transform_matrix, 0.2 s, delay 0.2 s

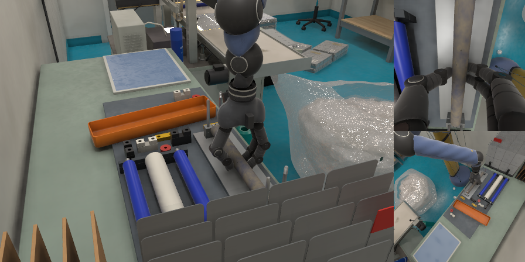R 604 -500 913, 0 1 -100, -99 17 0, 25, tips 0 -24 175, 15 23 177, -15 23 177. Base. Camera 1008 55 1442, -39 -74 -54, -88 47 -2
matrix: -0.165 -0.986 -0.001 0.604 -0.986 0.165 0.006 -0.500 -0.006 0.002 -1.000 0.913; gripper: 0.025; thumb: 0.000 -0.024 0.175; index: 0.015 0.023 0.177; middle: -0.015 0.023 0.177
base: 0.000 0.000 0.000

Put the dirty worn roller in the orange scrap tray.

matrix: -0.165 -0.986 0.000 0.604 -0.986 0.165 0.006 -0.500 -0.006 0.001 -1.000 0.971; gripper: 0.010; thumb: 0.000 -0.002 0.167; index: 0.015 0.006 0.171; middle: -0.015 0.006 0.171
